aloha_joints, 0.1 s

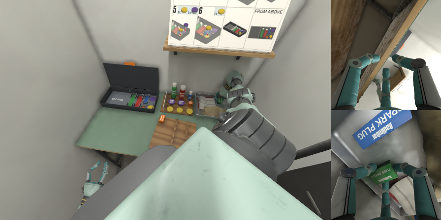R joints 16 57 29 28 63 -91 -103, 246 -793 823, 5 -6 -100, 37 93 -4, 43, tips 0 -32 146, 25 13 146, -25 14 145. L joints 0 19 -22 64 -48 55 -91, 439 111 777, 66 -75 0, 66 58 49, 33, tips 0 25 147, 21 -12 147, -22 -12 147. Torso joints 475. Base. Head -42 52. Camera 79 -53 1504, 46 -41 -79, -67 -74 0
[-0.008, 0.331, -0.388, 1.109, -0.838, 0.969, -1.586, 0.24, 0.000, 0.025, 0.147, 0.021, -0.012, 0.147, -0.022, -0.012, 0.147, 0.277, 0.997, 0.509, 0.497, 1.105, -1.588, -1.796, 0.31, 0.000, -0.032, 0.146, 0.025, 0.013, 0.146, -0.025, 0.014, 0.145, 0.475, 0.000, 0.000, 0.000, -0.733, 0.908]

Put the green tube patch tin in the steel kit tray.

[-0.008, 0.331, -0.388, 1.109, -0.838, 0.969, -1.586, 0.24, 0.000, 0.025, 0.147, 0.021, -0.012, 0.147, -0.022, -0.012, 0.147, 0.288, 0.998, 0.502, 0.477, 1.098, -1.572, -1.810, 0.20, -0.001, -0.021, 0.143, 0.018, 0.009, 0.143, -0.013, 0.003, 0.140, 0.475, 0.000, 0.000, 0.000, -0.732, 0.908]
